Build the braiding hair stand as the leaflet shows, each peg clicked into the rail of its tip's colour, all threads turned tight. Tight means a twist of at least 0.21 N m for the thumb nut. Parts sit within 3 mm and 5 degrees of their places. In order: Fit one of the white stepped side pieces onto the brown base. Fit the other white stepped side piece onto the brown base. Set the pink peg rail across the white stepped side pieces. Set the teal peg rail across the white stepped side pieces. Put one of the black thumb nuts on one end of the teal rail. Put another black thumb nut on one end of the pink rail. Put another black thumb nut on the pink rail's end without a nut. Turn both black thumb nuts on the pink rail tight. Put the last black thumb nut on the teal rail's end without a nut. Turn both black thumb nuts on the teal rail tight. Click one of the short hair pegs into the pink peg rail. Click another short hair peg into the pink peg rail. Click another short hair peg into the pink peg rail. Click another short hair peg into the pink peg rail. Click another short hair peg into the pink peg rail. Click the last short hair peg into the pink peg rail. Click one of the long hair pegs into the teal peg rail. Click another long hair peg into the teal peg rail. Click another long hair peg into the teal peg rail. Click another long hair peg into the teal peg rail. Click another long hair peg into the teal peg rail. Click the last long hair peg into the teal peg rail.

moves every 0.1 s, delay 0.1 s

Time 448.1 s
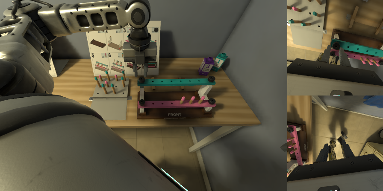C552 R585567259500600500542500409042e622524198 L490578341500600500600500501027e418529331 E537553

L447500522
L447501522
L448506522
L450514521
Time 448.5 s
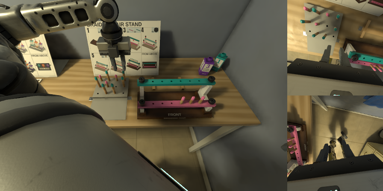C552 R585567259500600500542500409042e622524198 L470578349500600500600500502027e403528318 E537553

L457524518
L465532514
L475539510
L484542507
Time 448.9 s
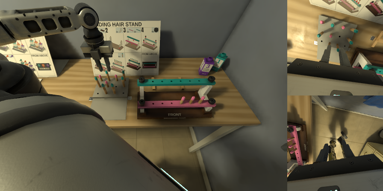C552 R585567259500600500542500409042e622524199 L452590357500600500600500502027e397526311 E537553

L492538503
L497530501
L500517500
hold
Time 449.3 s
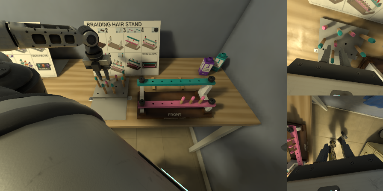C552 R585567259500600500542500409042e622524198 L449605358500600500600500501027e398527312 E537553

hold
L500499500500499500500
hold
hold
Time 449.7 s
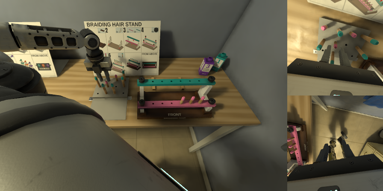C552 R585567259500600500542500409042e622524199 L449605358500600500600500502027e398527312 E537553

L500510501
L501520502
L501523501
L501519500
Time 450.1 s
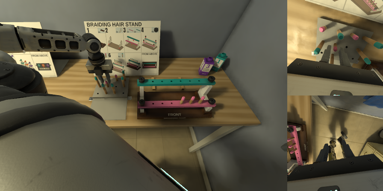C552 R585567259500600500542500409042e622524198 L449612358500600500600500502027e400528314 E537553

L500511500
L500504500500500500473
hold
hold
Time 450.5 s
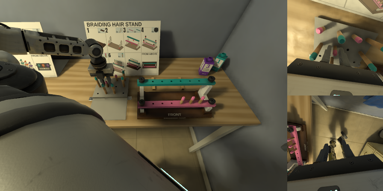C552 R585567259500600500542500409042e622524199 L449615358500600500600500503012e400529315 E537553

hold
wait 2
L500486500
L501470499
L505456498
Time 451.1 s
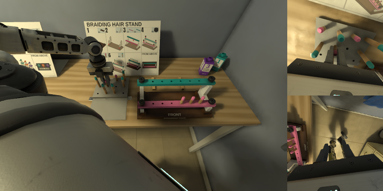C552 R585567259500600500542500409042e622524198 L450608358500600500600500502012e399528314 E537553

L509449496
L516448492500500500500
L523452489
L532458485
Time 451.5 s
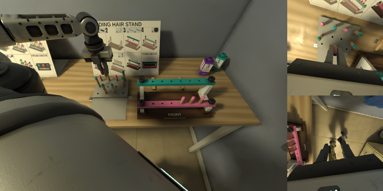C552 R585567259500600500542500409042e622524199 L456587355500600500600500502012e398526312 E537553

L539465482
L545474479
L548483478e527501529
Re499496499 L550490477e533499530
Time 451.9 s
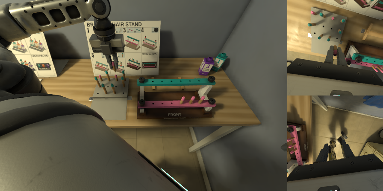C552 R585568259500600500542500409042e622524199 L474575346499600500600501502012e407529322 E537553

L551494476e538500531
L551496476e541503529
L551496476e547500528
L551497476
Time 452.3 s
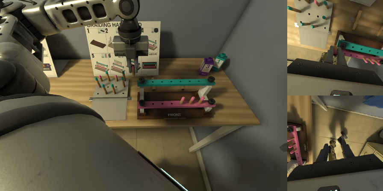C552 R585568259500600500542500409042e622523198 L496573336499600500600501502012e425528335 E537553

L551497476
L551499476
L551503476
L547513478
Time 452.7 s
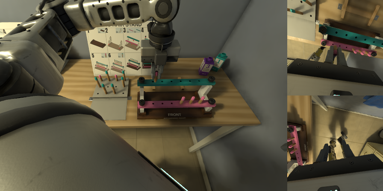C552 R585567259500600500542500409042e621523198 L518572326499600500600501503012e450529342 E537553

L541523481
L530534486
L519540491
L509537496e507515498
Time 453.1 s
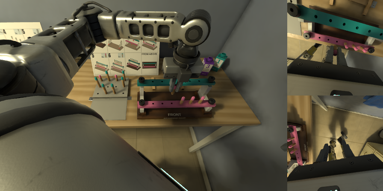C552 R585568259500600500542500409042e621523198 L533588319499600500600501503012e464535342 E537553

L503530498
L500518500
L500509500
hold
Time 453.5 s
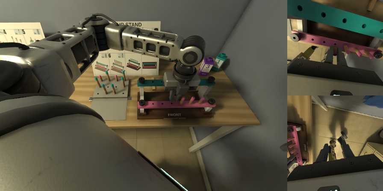C552 R585568259500600500542500409042e621523198 L533595319500600500600500502012e465539342 E537553

L500501500
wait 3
L500501500
L499503501
L499504501
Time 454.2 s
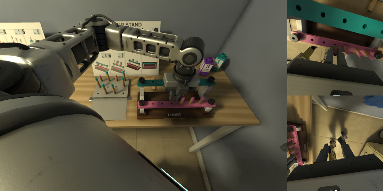C552 R585568259500600500542500409042e621523198 L533596319500600500600500502012e465539342 E537553

L500505501
L500506500
L500506500
L500506500
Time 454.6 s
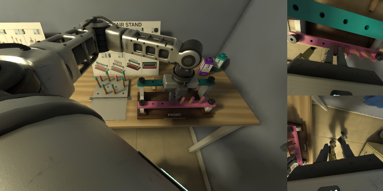C552 R585568259500600500542500409042e621523198 L533597319500600500600500502012e464540342 E537553

L500507500
L500509500
L500510500
L500512500
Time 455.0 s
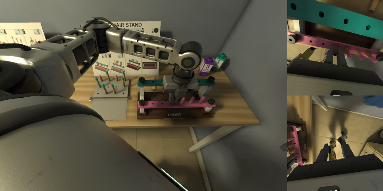C552 R585568259500600500542500409042e622523199 L533598319500600500600500502012e465541342 E537553

L500513500
hold
L500507500
L500505500
L500503500
L500500500
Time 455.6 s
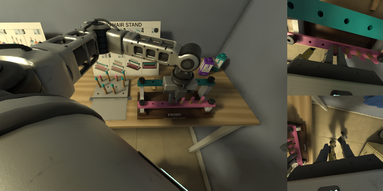C552 R585568259500600500542500409042e622523198 L533599319500600500600500502012e465541341 E537553

hold
hold
L500500500500500500515
hold
hold
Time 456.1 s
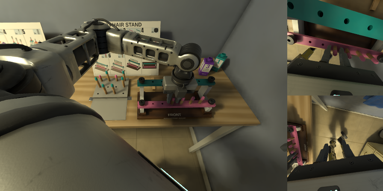C552 R585568259500600500542500409042e621523198 L533599319500600500600500502027e465541341 E537553

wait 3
L500485500
L498470501
L491459506
L483458513e479477504
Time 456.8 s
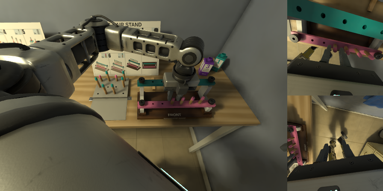C552 R585568259500600500542500409042e621523198 L532591320500600500600500502027e463537342 E537553

L471468521
L461482528
L455492532
L454497533
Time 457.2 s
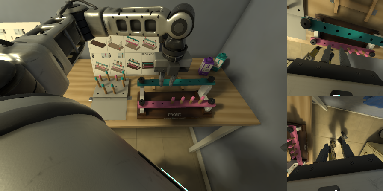C552 R585568259500600500542500409042e621523198 L519579330500600500600500502027e445531342 E537553

L453500533
L453501533
L454500533
L454500533
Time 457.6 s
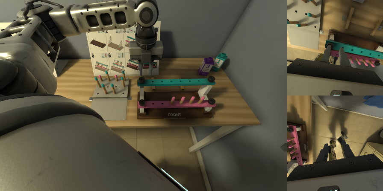C552 R585568259500600500542500409042e621523198 L498578344500600500600500502027e425531335 E537553

L454500533
L454501533
L455507533
L457514531
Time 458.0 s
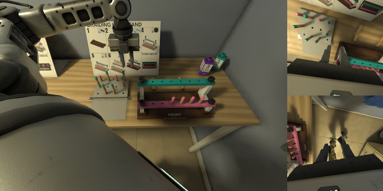C552 R585568259500600500542500409042e621523198 L478579358500600500600500502027e412530327 E537553

L462524527
L469532522
L478539515
L487542510
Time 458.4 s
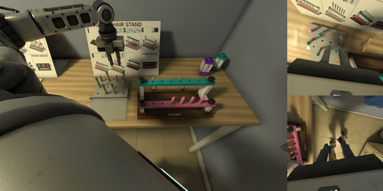C552 R585568259500600500542500409042e622523198 L463590369500600500600500503027e408531323 E537553

L493538505e502502503
L498530502
L500516500
hold
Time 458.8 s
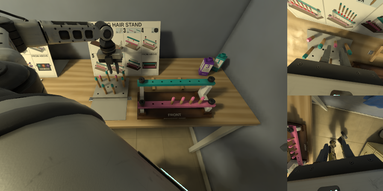C552 R585568259500600500542500409042e621523198 L461605371500600500600500502027e409532324 E537553

hold
hold
hold
L500509501
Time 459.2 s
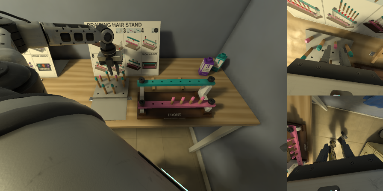C552 R585568259500600500542500409042e621523198 L461606371500600500600500502027e409532324 E537553

L501519501
L501523500
L501520500
L500512500
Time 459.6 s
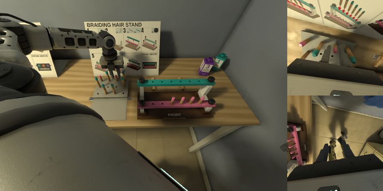C552 R585568259500600500542500409042e621523198 L461614371500600500600500502027e411534325 E537553

L500504500500501500473
hold
hold
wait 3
L500485500
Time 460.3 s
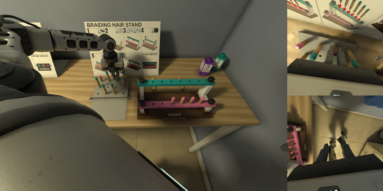C552 R585568259500600500542500409042e621523198 L461615371500600500600500502012e411535326 E537553

L501469499
L506456496
L511450491
L518451485
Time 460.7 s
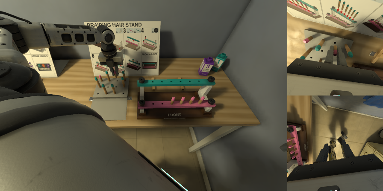C552 R585568259500600500542500409042e622523198 L463601370500600500600500502012e408531324 E537553

L525456479
L532464473
L537472469
L540478467e518497515
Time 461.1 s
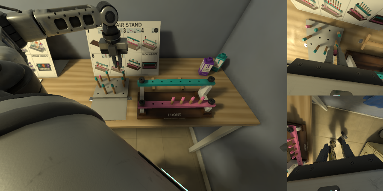C552 R585568259500600500542500409042e622523198 L474583360500600501600500502012e412530326 E537553

L541482465e522496517
L542484465
L542484465
L542484465
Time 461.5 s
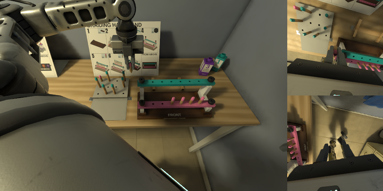C552 R585568259500600500542500409042e622523198 L492575345499600500600501502012e423529334 E537553

L542486464
L543493464
L542502465e546498514
L536515469e540501509
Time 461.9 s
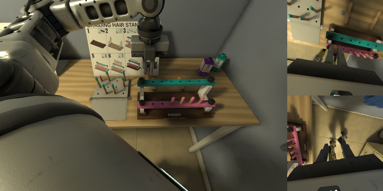C552 R585568259500600500542500409042e622523198 L510571329499600500600501501012e443528341 E537553

L529527475e532510505
L520538483
L513542490
L506538495
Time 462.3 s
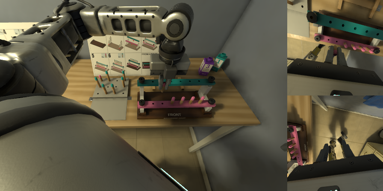C552 R585568259500600500542500409042e621523198 L521583320499600500600501502012e454534343 E537553

L502530498
L501519499
L500509500
hold
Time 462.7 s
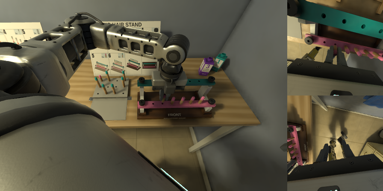C552 R585568259500600500542500409042e621523198 L523595319500600500600500502012e454539342 E537553

hold
hold
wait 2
L500501500
L500503500
